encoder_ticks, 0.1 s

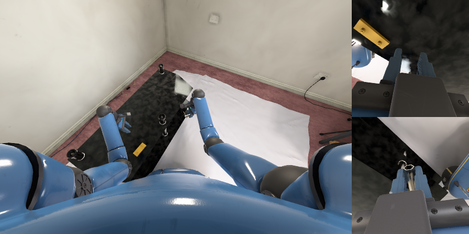R joints -9 26 75 7 -99 75, 583 -110 559, 0 12 -99, -91 -42 -5, 19. L joints 25 11 98 14 -113 75, 459 336 569, 0 -25 -97, 100 8 -2, 32. Torso joints 407. Base. Head 0 58. Camera 99 0 1318, 52 0 -85, 0 -100 0
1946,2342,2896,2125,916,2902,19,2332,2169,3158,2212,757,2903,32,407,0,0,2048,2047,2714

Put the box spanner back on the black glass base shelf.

1940,2368,2855,2062,926,2861,0,2379,2160,3170,2135,774,2827,32,407,0,0,2048,2048,2714
